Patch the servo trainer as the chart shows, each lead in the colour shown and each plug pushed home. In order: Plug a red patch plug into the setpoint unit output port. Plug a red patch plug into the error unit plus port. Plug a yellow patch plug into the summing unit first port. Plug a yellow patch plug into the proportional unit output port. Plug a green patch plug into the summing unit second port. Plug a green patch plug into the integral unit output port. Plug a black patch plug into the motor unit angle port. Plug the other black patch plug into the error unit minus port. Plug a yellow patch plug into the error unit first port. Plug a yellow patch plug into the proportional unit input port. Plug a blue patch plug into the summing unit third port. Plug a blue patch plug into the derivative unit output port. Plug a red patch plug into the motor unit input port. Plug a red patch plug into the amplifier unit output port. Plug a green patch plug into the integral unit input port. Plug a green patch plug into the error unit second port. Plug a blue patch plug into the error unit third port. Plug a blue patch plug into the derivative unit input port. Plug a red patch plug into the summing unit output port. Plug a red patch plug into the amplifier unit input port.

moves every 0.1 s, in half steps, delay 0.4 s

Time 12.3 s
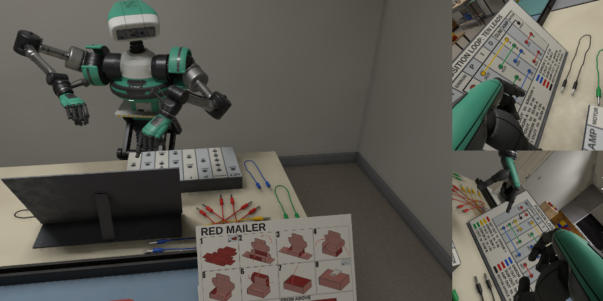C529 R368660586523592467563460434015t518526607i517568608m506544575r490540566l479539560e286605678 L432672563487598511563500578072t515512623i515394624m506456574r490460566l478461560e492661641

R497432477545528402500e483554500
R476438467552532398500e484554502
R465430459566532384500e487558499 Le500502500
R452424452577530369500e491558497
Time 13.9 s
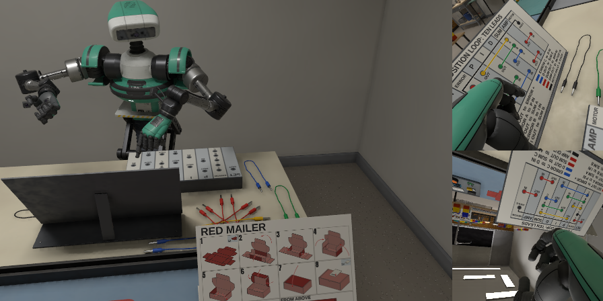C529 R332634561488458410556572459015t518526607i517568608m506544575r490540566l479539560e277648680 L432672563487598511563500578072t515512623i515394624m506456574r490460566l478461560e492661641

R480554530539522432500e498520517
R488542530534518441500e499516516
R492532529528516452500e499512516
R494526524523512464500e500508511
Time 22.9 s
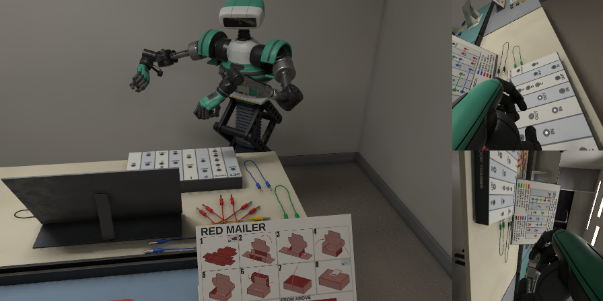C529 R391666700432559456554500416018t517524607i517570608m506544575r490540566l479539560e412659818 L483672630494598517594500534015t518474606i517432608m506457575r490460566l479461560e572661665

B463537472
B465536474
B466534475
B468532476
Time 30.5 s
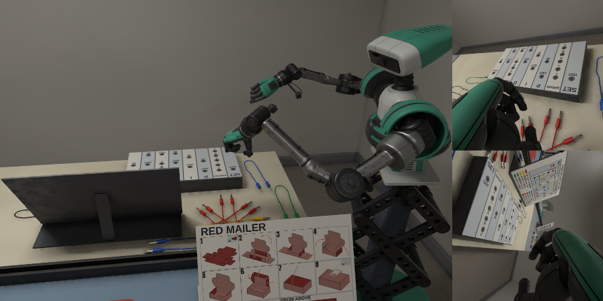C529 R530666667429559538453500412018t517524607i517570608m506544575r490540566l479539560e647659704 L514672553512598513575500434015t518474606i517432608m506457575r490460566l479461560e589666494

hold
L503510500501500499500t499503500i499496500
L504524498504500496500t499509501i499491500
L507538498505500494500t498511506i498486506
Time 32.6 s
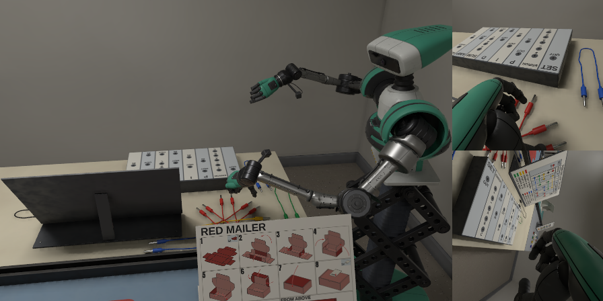C529 R530666667428559538453500412018t517524607i517570608m506544575r490540566l479539560e647659704 L519712553531589534574500432047t515496623i515411623m506457575r490460566l479461560e600685499

L500500500
hold
L500500500501500501500
L496504507502500507500
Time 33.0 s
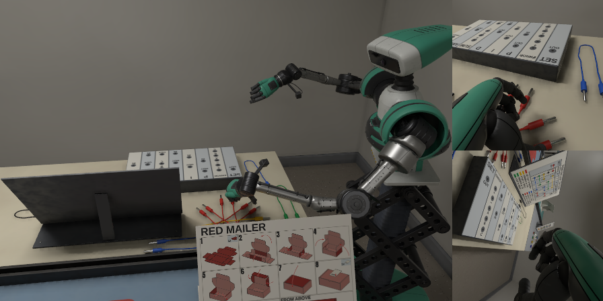C529 R530666667428559538453500412018t517524607i517570608m506544575r490540566l479539560e647659704 L520719553534587537573500432047t515496623i515411623m506457575r490460566l479461560e600686500

L492510514505500515500
L488516524508500524500
L485522530509500528500
L485522527509500525500
L491522519506500517500
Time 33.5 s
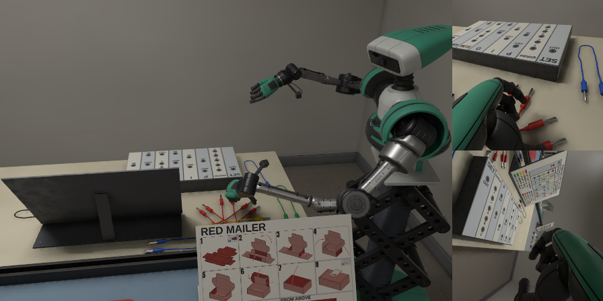C529 R530665667428559538453500412018t517524607i517570608m506544575r490540566l479539560e647659704 L519719554532587537573502432047t515496623i515411623m506457575r490460566l479461560e601687501

L496522510503498508500
L500518503
L503514497501500501500
L507512493
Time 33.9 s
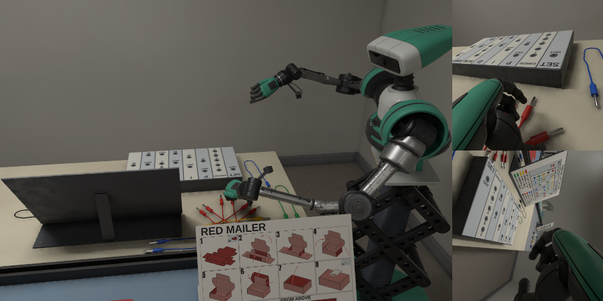C529 R531666667429559538453500412018t517524607i517570608m506544575r490540566l479539560e647659704 L516723559517589542571519432047t515496623i515411623m506457575r490460566l479461560e604691503

L511508488
L515502484t498500500
L516500483
L518502484
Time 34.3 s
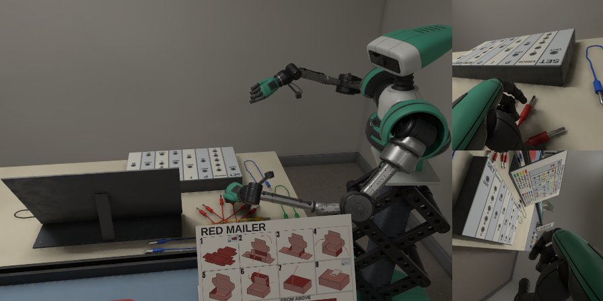C529 R530665667428559538453500412018t517524607i517570608m506544575r490540566l479539560e647659704 L515727560513589544571523433047t515496623i515411623m506457575r490460566l479461560e605693504

L518502484
L516502483t498502499
L514496485
L512492490t498503499
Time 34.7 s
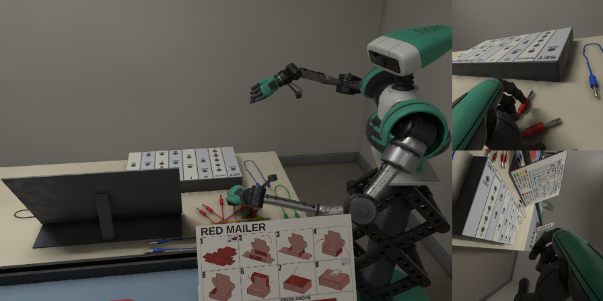C529 R531665667428559538453500412018t517524607i517570608m506544575r490540566l479539560e647659704 L518728558513589544571523433045t515494623i515411623m506457575r490460566l479461560e608694502

L504480496t500502500
L500472500t502500501
L497472503
L497480503
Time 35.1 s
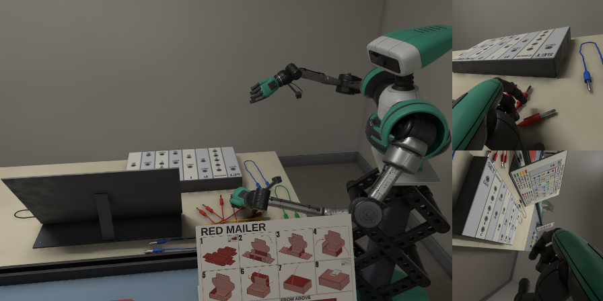C529 R531666667428559538453500412018t517524607i517570608m506544575r490540566l479539560e647659704 L521728554513589544571523433046t513495623i515411623m506457575r490460566l479461560e612695499

hold
hold
hold
hold
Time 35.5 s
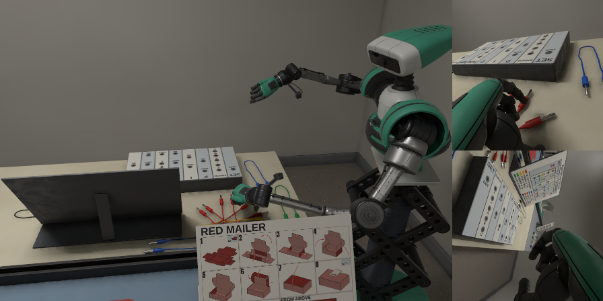C529 R531665667428559538453500412018t517524607i517570608m506544575r490540566l479539560e647659704 L522724554513589544571523433047t514496623i515411623m506457575r490460566l479461560e612694497

hold
hold
hold
hold
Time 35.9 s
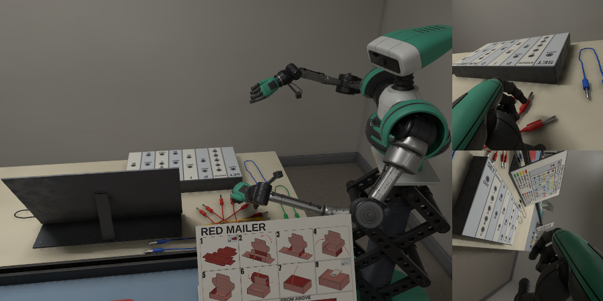C529 R530665667428559538453500412018t517524607i517570608m506544575r490540566l479539560e647659704 L521722554513589544571523433047t515496623i515411623m506457575r490460566l479461560e611694497

L500498500499500499500t500498498i500503495
L500498500496500496500t501494492i501509487
L499500499494500495500t501489484i501511486
L499500499494500492500t501489486i502510490
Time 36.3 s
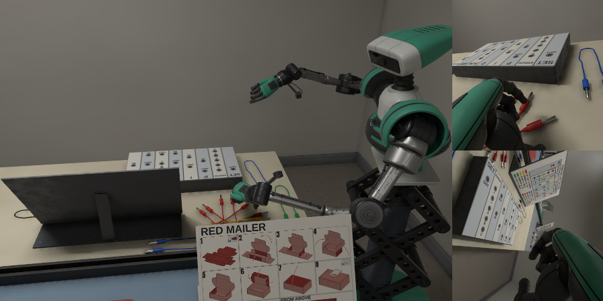C529 R530665667428559538453500412018t517524607i517570608m506544575r490540566l479539560e647659704 L521722554513589544571523433047t515496623i515411623m506457575r490460566l479461560e611694497

L499500499494500492500t501490491i502510496
L499500499493500493500t501491497i501506499
L500500500493500493500t500496499i500505500
L499498501494500492500i500503500
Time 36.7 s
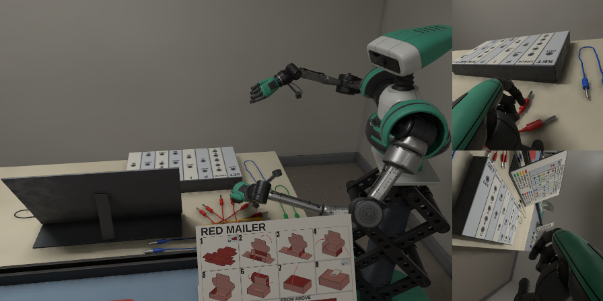C529 R531665667428559538453500412018t517524607i517570608m506544575r490540566l479539560e647659704 L521722554515590542571519433035t516488615i516421611m506457575r490460566l479461560e610693497

L500500500493500490500t500499500
L499500499493500490500
L499500499493500493500i500502500
L497500500496500493500t500496498i501506498m500500498r500500498l500500498
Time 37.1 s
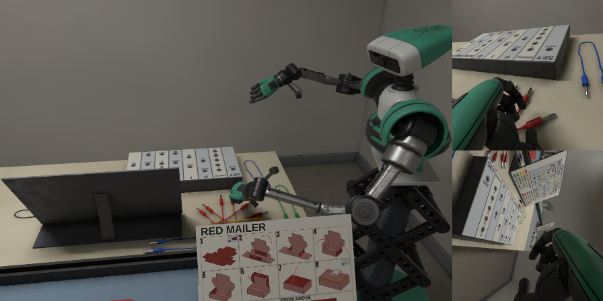C529 R530665667428559538453500412018t517524607i517570608m506544575r490540566l479539560e647659704 L521722554520590538572512432019t517477606i517430608m506457575r490460566l479461560e607691498

L494500500498500493500t500499500i500501500m500500499r500500501l500500499
L493502499501502493500t501498501i500498501r500500501
L492504500504502493500t500500501m500500501r500500501l500500501
L493506499507500493500
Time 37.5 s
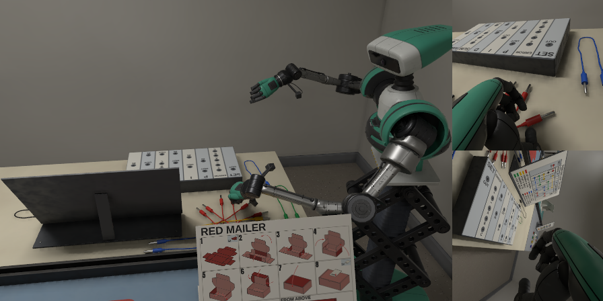C529 R530666667428559538453500412018t517524607i517570608m506544575r490540566l479539560e647659704 L521723554526591533573504431017t517476606i517433608m506457575r490460566l479461560e605689499

L494504497505500494500
L497504497504500496500
hold
hold
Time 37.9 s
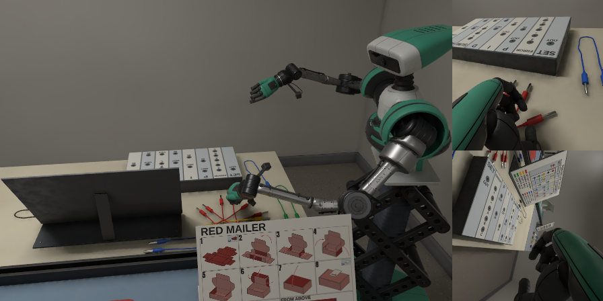C529 R530665667428559538453500412018t517524607i517570608m506544575r490540566l479539560e647659704 L520723553532589533572500431014t517474607i517433608m506457574r490460566l479461559e601688501

hold
L500508506497500497500
L502518513496498496500
L501528520494498495500
